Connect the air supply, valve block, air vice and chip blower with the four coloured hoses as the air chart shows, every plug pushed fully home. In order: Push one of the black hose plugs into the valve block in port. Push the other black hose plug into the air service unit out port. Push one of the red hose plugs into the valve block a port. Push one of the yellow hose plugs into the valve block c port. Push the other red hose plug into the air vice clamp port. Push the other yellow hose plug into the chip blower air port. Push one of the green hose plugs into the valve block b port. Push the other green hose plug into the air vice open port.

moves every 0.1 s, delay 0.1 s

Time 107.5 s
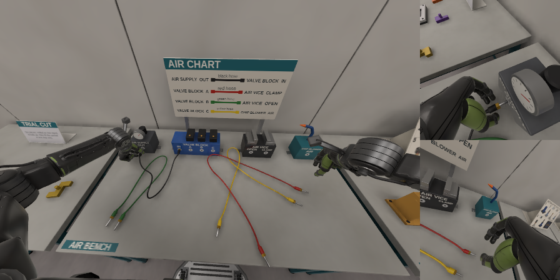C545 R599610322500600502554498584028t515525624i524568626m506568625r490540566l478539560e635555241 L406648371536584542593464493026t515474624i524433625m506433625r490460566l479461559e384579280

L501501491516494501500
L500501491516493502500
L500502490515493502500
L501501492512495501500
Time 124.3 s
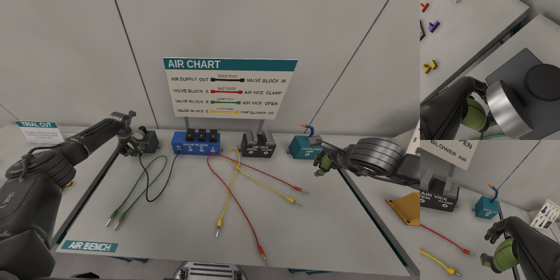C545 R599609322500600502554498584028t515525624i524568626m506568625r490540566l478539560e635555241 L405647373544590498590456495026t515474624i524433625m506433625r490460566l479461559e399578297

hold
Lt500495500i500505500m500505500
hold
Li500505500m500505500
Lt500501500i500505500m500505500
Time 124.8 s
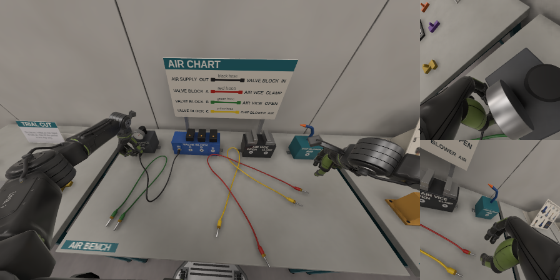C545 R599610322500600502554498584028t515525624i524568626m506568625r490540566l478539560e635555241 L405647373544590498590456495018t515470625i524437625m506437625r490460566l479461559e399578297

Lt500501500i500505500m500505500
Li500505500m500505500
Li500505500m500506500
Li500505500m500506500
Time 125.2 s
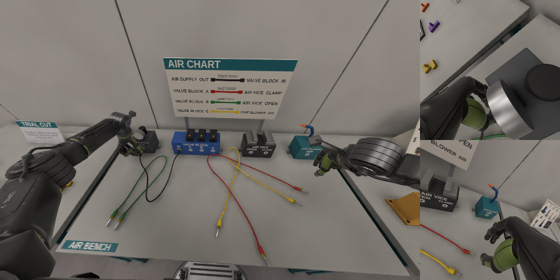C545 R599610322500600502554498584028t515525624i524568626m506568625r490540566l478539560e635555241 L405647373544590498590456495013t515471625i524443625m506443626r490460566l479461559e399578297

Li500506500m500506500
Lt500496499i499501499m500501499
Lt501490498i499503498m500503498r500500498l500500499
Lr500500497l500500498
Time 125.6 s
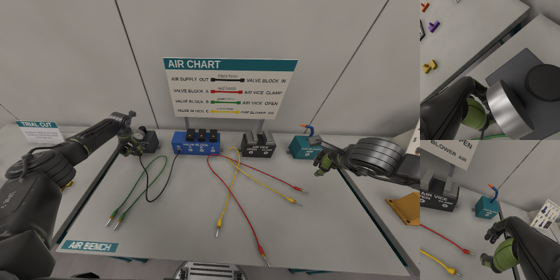C545 R599610322500600502554498584028t515525624i524568626m506568625r490540566l478539560e635555241 L405647373544590498590456495008t515470624i524447625m506448625r490460566l479461559e399578297

Ll500500497
Li499503500r500500497
Lt500494499m499503499l500499498
Lm499504498
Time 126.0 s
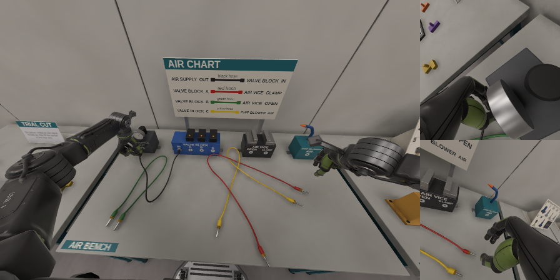C545 R599610322500600502554498584028t515525624i524568626m506568625r490540566l478539560e635555241 L405647373544590498590456495004t515468624i523448625m506448625r490460563l479461557e399578297

Lt500493499i500503499r500499499
hold
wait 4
Lt500496499i500501500m500502500
Lt500501500i500499500m500500501
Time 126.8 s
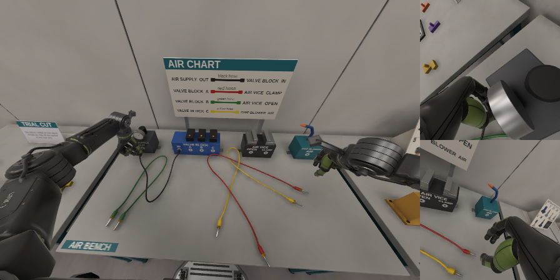C545 R599610322500600502554498584028t515525624i524568626m506568625r490540566l478539560e635555241 L405647373544590498590456495003t515467625i524448625m506450624r491459562l479460556e399578297

Lt500502500i500498500m500498500
Lt500504500i500496500m500495500
Lt500509500i502486500m500486500r500500501l500500501
Lt500509499i500486500r500500502l500500502
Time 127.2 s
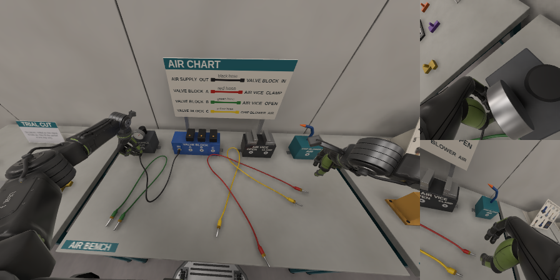C545 R599610322500600502554498584028t515525624i524568626m506568625r490540566l478539560e635555241 L405647373544590498590456495013t515472625i524443625m506444625r491459562l479460556e399578297

Lt500506499i500490500m500490500l500501503
Lt500498499i499497500r499500502
Lt500496500m501498500r499500502
Ll501500501
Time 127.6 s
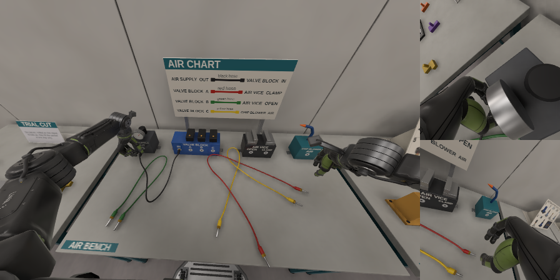C545 R599610322500600502554498584028t515525624i524568626m506568625r490540566l478539560e635555241 L405647373544590498590456495025t515475624i524434625m506434625r490459564l478461559e399578297

Lr500501501
Lt500499500r500501501
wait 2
L501500499
L502502499
L501503499
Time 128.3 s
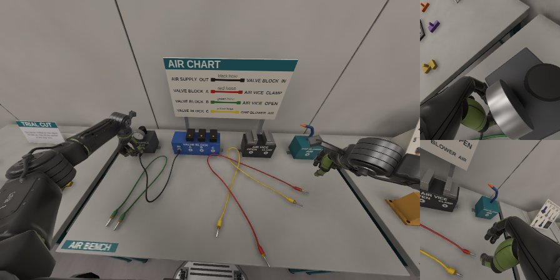C545 R599610322500600502554498584028t515525624i524568626m506568625r490540566l478539560e635555241 L405648373544590498590456495024t515473624i524434625m507434625r490460566l479461559e399578297

L500501499
L500499499
hold
hold
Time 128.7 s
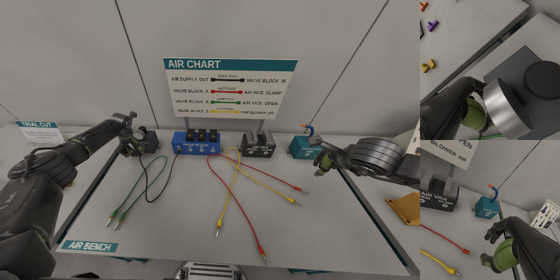C545 R599610322500600502554498584028t515525624i524568626m506568625r490540566l478539560e635555241 L405649373544590498590456495024t515473624i524434625m507434625r490460566l479461559e400579297

Lt500496500i500504500m500504500
hold
Lt500501500i500504500
Li500504500m500504500
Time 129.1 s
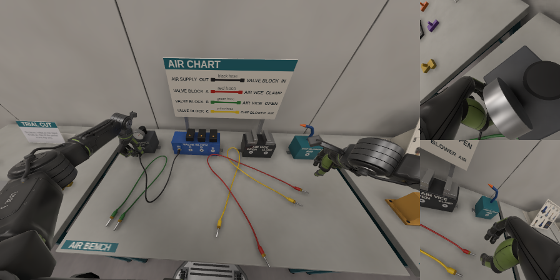C545 R599610322500600502554498584028t515525624i524568626m506568625r490540566l478539560e635555241 L405649373544590498590456495019t514472624i524438625m507438625r490460566l479461559e400579297

Li500504500m500504500
Li500504500m500504500
Li500505500m500504500
Li500505500m500504500
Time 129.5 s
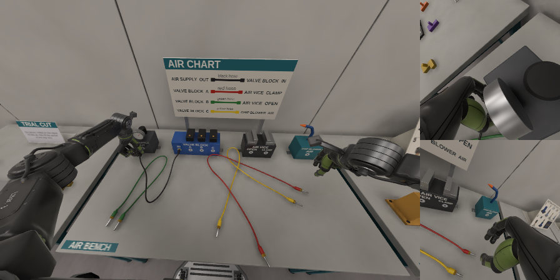C545 R599610322500600502554498584028t515525624i524568626m506568625r490540566l478539560e635555241 L405649373544590498590456495016t514474624i524443625m507442625r490460566l479461559e400579297

Li500505500m500504500
Li500505500m500504500
Li500503500m500504500
Lt501495500i499502499m499500500
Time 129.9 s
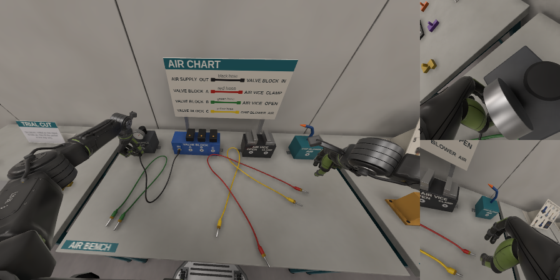C545 R599610322500600502554498584028t515525624i524568626m506568625r490540566l478539560e635555241 L405649373543590498590456496012t514474624i524447626m507447625r490460566l479461559e400579297

Lt501488498i498504498m499502498r500500498l500500498
Lt502482495i498507496m499505496r500500497
Lt502483495i498509496m500507496l501500497
Lt502483495i498511496m500507497r500500497
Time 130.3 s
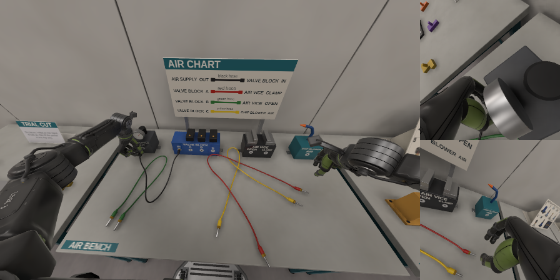C545 R599610322500600502554498584028t515525624i524568626m506568625r490540566l478539560e635555241 L405648373544590498590456495008t515470624i524447625m506448624r490460563l479461557e400579297

Lr500500497l501499498
Ll500500498
Lr500500497l500500498
hold
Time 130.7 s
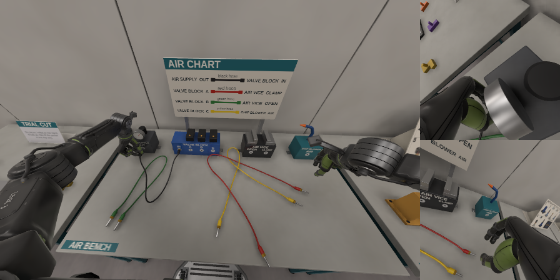C545 R599610322500600502554498584028t515525624i524568626m506568625r490540566l478539560e635555241 L405649373544590498590456496007t515471624i525447626m507448624r490460560l479460555e400579297

Lr500499497l500499498
hold
hold
Lt501483495m499505498r500499498l500499498
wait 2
L499498499t502475491i496513494m499509495r500498499
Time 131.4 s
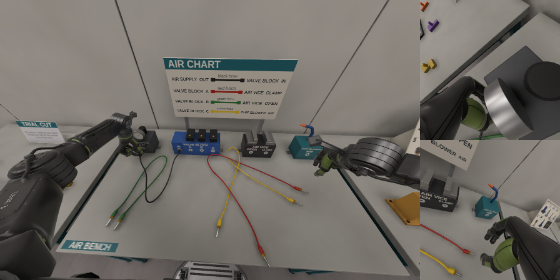C545 R599610322500600502554498584028t515525624i524568626m506568625r490540566l478539560e635555241 L405649373544590498590456496008t515471624i525447626m506448624r490459556l478459551e400579297

L498497499t503473490i495515494m499510495
L498497499t503471489i495516493m499512494
L497496499i496517493
hold
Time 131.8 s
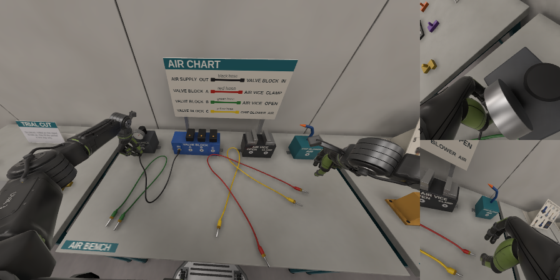C545 R599610322500600502554498584028t515525624i524568626m506568625r490540566l478539560e635555241 L405648373544590498590456495000t514462622i520453624m504453622r490457556l478459551e399578297

Li500511495m501508496
Lt504481492
Lt501502503i505498501m503495504r500503510l501502509
Lt500502503m503494504
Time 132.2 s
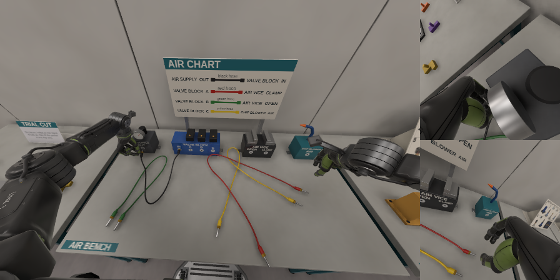C545 R599610322500600502554498584028t515525624i524568626m506568625r490540566l478539560e635555241 L404647373544590498590456495000t515458621i524453624m504455622r490458557l478459552e399578297

Lt500502503
Lt500499502
L500499499t500498499i499503499m500501499
Lt500500499i499502499m500500499
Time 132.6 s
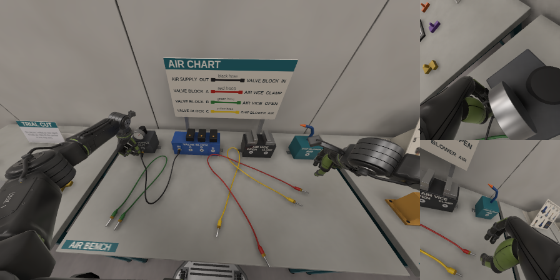C545 R599610322500600502554498584028t515525624i524568626m506568625r490540566l478539560e635555242 L404647373544590498590456495000t516458624i524449626m506450625r490460566l479461560e399578297

L500500498t500506500i500495500m500493500
Lt499513501i500484502m500485501
Lt499515501i501486500m500483501
Lt500514500i499489499
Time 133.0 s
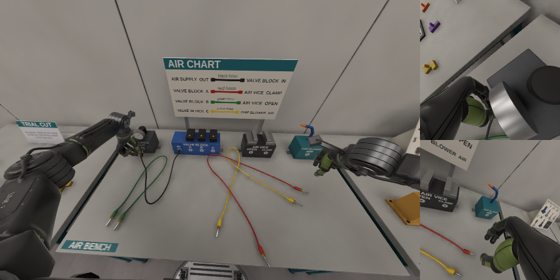C545 R599610322500600502554498584028t515525624i524568626m506568625r490540566l478539560e635555241 L404647373544590498590456495015t515468624i524437627m506438625r490460566l479461560e399578297

Lt500506500i499496499m500495500
hold
hold
L500499497504498501500t500499500
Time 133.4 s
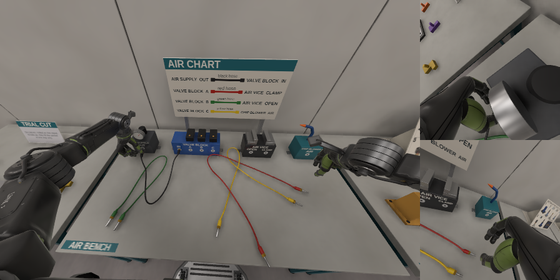C545 R599610322500600502554498584028t515525624i524568626m506568625r490540566l478539560e635555241 L404647373544590498590456495026t515474624i523433626m506433625r490460566l479461560e399578297

L500499495510496502500
L499499492515494502500
L499500491516494501500
L500500492516494501500
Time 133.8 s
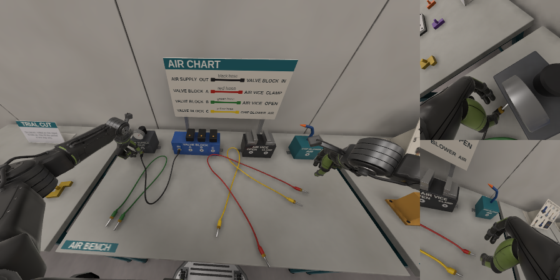C545 R599610322500600502554498584028t515525624i524568626m506568625r490540566l478539560e635555241 L404648371540590519592460495025t515473624i523433626m506433625r490460566l479461560e389579287

L500500493516494502500
L501500493516494502500
L501501493516494502500
L500501493516494501500
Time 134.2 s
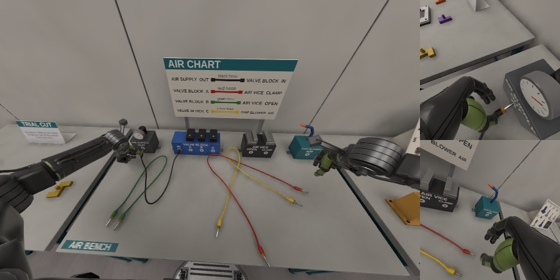C545 R599610322500600502554498584028t515525624i524568626m506568625r490540566l478539560e635555241 L404648369534583543593465494025t515473624i523433626m506433625r490460566l479461560e383580278

L500501492516493501500
L501500492516493502500
L501501493516494502500
L500501495512495501500
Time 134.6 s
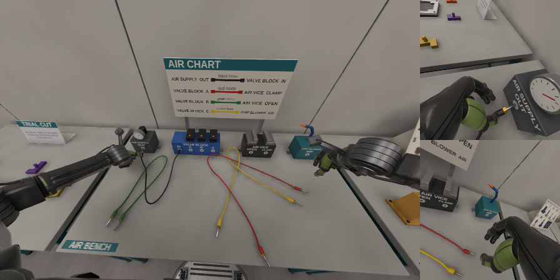C545 R599610322500600502554498584028t515525624i524568626m506568625r490540566l478539560e635555242 L404648367527571565595468495025t515473624i523433626m506433625r490460566l479461560e380582272

L501500497506498500500
hold
hold
L500503496t500496500i500506500m500505500
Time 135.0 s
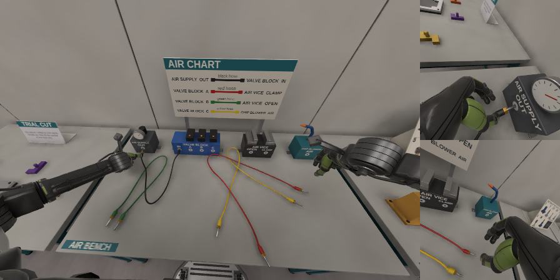C545 R599610322500600502554498584028t515525624i524568626m506568625r490540566l478539560e635555242 L404648367526567569595469495025t515473624i523433626m506433625r490460566l479461560e380583271

L500505494
L500504495t500496500i500506500m500505500
Lt500496500i500506500m500505500
Li500506500m500505500
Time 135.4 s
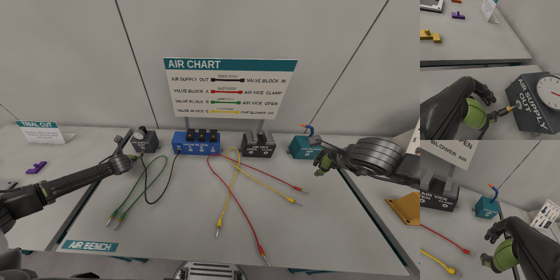C545 R599610322500600502554498584028t515525624i524568626m506568625r490540566l478539560e635555242 L404650366526567569595469495014t515469624i523440626m506439625r490460566l479461560e380584270

Lt500496500i500507499m500505500
Lt500496500i500507499m500505500
L500498499t500496500m500505500
L500497499t500496500i500503500m500505500e501505498
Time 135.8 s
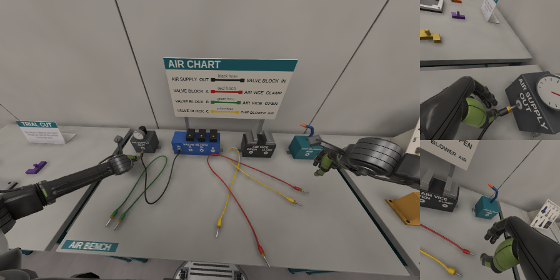C545 R599610322500600502554498584028t515525624i524568626m506568625r490540566l478539560e635555242 L404650366526567569595469495002t515464624i524448625m506445626r490460566l479461560e380584270

L500495499t500496500m500504500e501506497
L500494499t500496500e500501499
L500493499t500496500
L500495501t500499500m500501500
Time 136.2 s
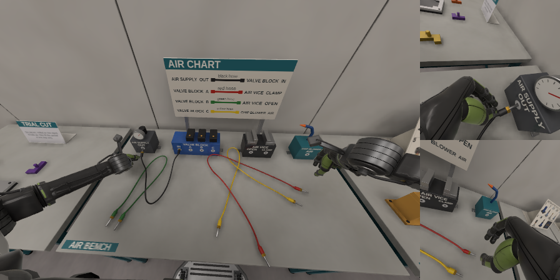C545 R599610322500600502554498584028t515525624i524568626m506568625r490540566l478539560e635555242 L404648366526567569595469495000t515460624i524449625m506449626r490460566l479461560e380584269

L500497503t501487495i498507497m499507496r500500499l500500499
L500498505t503471486i496515494m499514492r500500497l500500497
L500498506t504466481i495517491m498517489l501500497
L500497507t503476488i496512494m500511493r500500497
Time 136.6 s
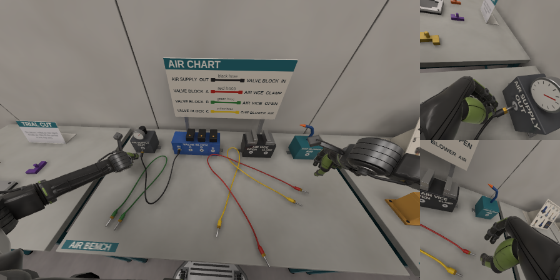C545 R599610322500600502554498584028t515525624i524568626m506568625r490540566l478539560e635555242 L404648368526567569595469495000t515452622i525452625m505454623r490460563l479461557e380585271

L500497508t502488494i496507496m501505497r500500497l501499498
L500498507t500498498i498503499m500500501l500500498
L501499507t499505501i500501500m500497502r500500497l500500498
L500499507i500501500m499497502r500500497l500500498
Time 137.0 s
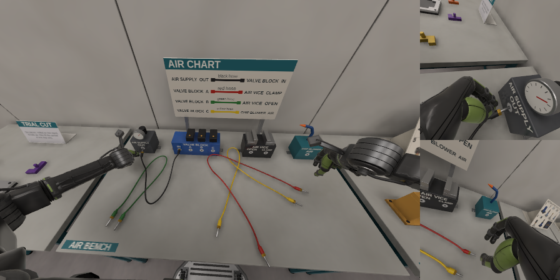C545 R599610322500600502554498584028t515525624i524568626m506568625r490540566l478539560e635555242 L404647371526567569595469495000t516454622i524449626m506453624r490460560l479460555e382586273

L500499507r500499498
L500499507t499503500m500497501r499498500l500499499
L501499507
L500499506l500500501
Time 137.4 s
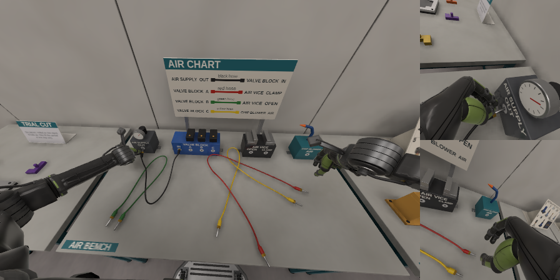C545 R599610322500600502554498584028t515525624i524568626m506568625r490540566l478539560e635555242 L404647375526567569595469495000t516455622i525449626m505452624r490459559l479459554e384587275

L501499504m499498501r500500501
L501499502i500502500
hold
Lm500499501
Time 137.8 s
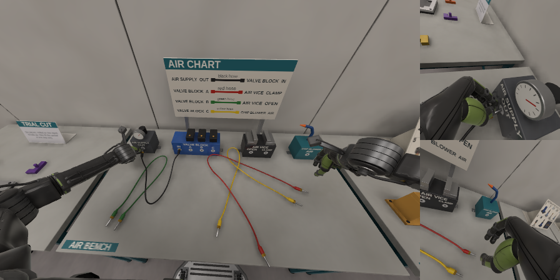C545 R599610322500600502554498584028t515525624i524568626m506568625r490540566l478539560e635555242 L405647376526567569595469495000t515457622i525449626m504451624r490459560l478460555e385587276

hold
L500499499
L500499498t500505501i500497501m500496501r500500502l501500501
Lt500512501i501488501m500489501r500500503l500500502
L499499497t499515502i500485501m500484501r500500504
L499499497t499513501i501486500m501486500l500500502
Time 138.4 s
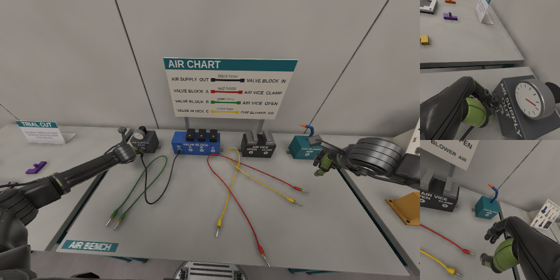C545 R599610322500600502554498584028t515525624i524568626m506568625r490540566l478539560e635555242 L405647376526567569595469495005t515464623i525444627m504444626r490459562l478460556e384587276

L499499495t500507501i499492499m501492500r500500502
L500499494t500502500r500500502l500500502
L500499494
L500498495i499500500m501500500r500501501
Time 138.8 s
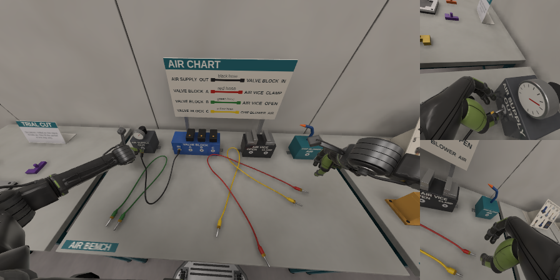C545 R599610322500600502554498584028t515525624i524568626m506568625r490540566l478539560e635555242 L405647374526567569595469495025t515473624i525434626m505433626r490459565l478460558e383587274

Lt501499501r500501501l501501501
hold
hold
Lm500501499
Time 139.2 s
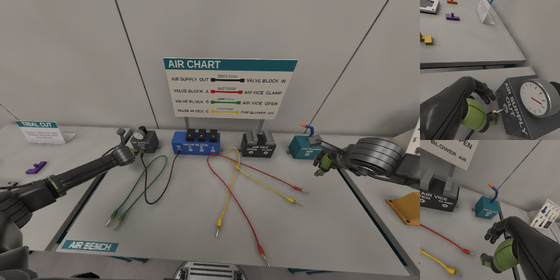C545 R599610322500600502554498584028t515525624i524568626m506568625r490540566l478539560e635555242 L404647373526567569595469495024t515472625i524434626m506433626r490460566l479461559e383587274

L500499499
L500500500
L500501500
hold
L500500499
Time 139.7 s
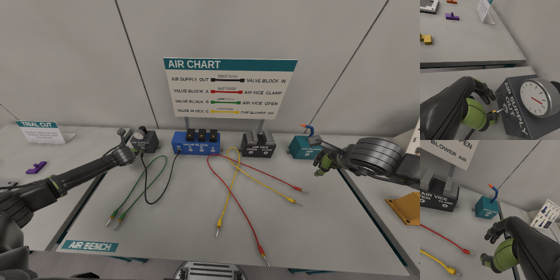C545 R599610322500600502554498584028t515525624i524568626m506568625r490540566l478539560e635555242 L405648374526567569595469495023t515472625i524434626m506434625r490460566l479461559e383587274

hold
hold
L499501484t500495500i500506500m500504501
L499503471
L499502478501500500500t500495500i500507500m500505500
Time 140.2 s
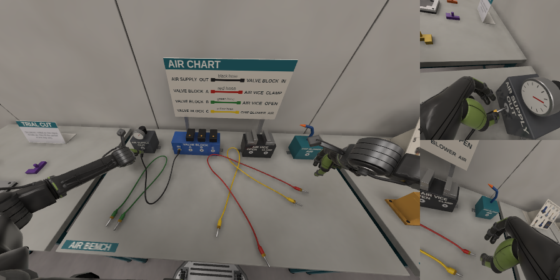C545 R599610322500600502554499584028t515525624i524568626m506568625r490540566l478539560e635555241 L404649369526567569595469495019t515470625i524436626m506436626r490460566l479461559e381586270

L499500492t500495500i500507500m500506500
Lt500495500i500507500m500506500
Lt500495500i500507500m500506500
Lt500495499i500506499m500506499
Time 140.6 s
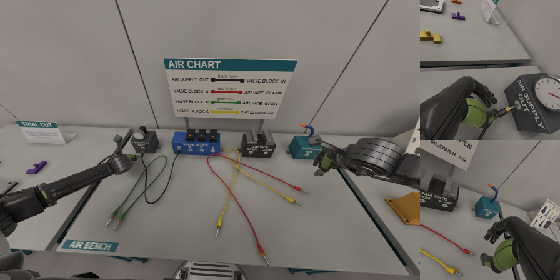C545 R599610323500600502554498584028t515525624i524568626m506568625r490540566l478539560e635555242 L404649366526567570595469495005t516464625i524445626m506443626r490460566l479461559e380586269

Lt499495499m500506499
L500497499t499495500m500504500
L500496499
L500494499t501500500i499501500e500502498
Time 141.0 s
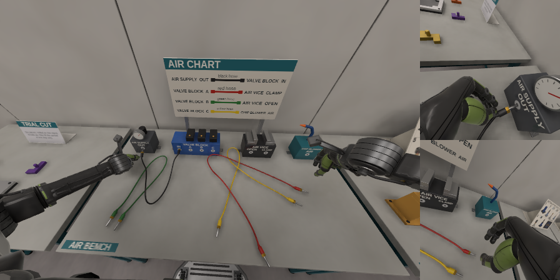C545 R599610322500600502554498584028t515525624i524568626m506568625r490540566l478539560e635555242 L404649366526567570595469495000t515459624i524449625m506449626r490460566l479461559e380586269

L500494499t502487495i498507498m499507497r500500498l500500499
L500496501t504472486i496515494m499514492r500500497l500500498
L500497503t505466481i495518491m498517489r500500497l501500497
L501498505t503476488i495512494m500511493r500500497l501499497
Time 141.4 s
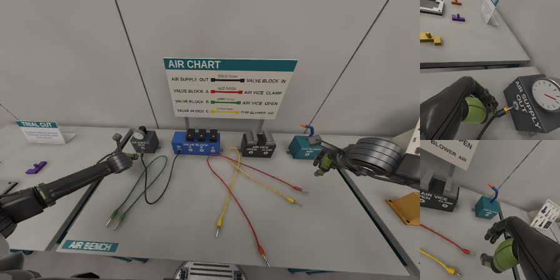C545 R599610322500600502554498584028t515525624i524568626m506568625r490540566l478539560e635555242 L404647366526567570595469495000t516452622i526453625m505453624r490460564l479461558e380586269

L500498506t500496498i496502499m501501499r500500497
L500498507t500501500i499502499m500496503r500500497l500500498
L501498507t499508503i500499501m500492505r500500497l500500498
L501498507t498508502r500500497l500500498
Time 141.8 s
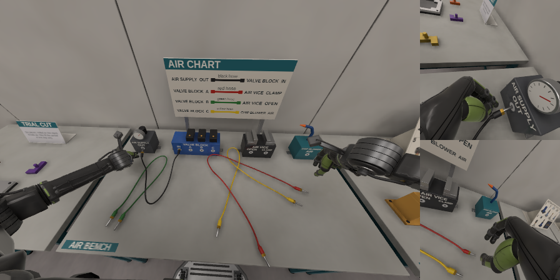C545 R599610322500600502554498584028t515525624i524568626m506568625r490540566l478539560e635555242 L404647369526567570595469495000t516448620i525451625m505459620r490460561l479460555e381587271

L500498507i500499500r500499498l500499498
L500499507t497507501r500498499l500499500
L500499507r499499501l500500501
L500499507t496507502i501499501m499492506
